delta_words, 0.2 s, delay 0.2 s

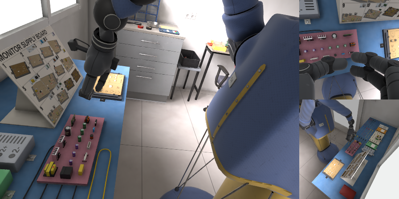R -130 328 521, -22 94 25, 17 -22 96, 5, tips 0 -15 159, 15 13 160, -15 13 160. Camera 531, 9 53 84, 99 -17 0

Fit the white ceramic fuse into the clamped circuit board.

R right 2 down 16 near 22 tipaway 2 ccw 17 tipright 2 open 1t500500500i500501500m500501500
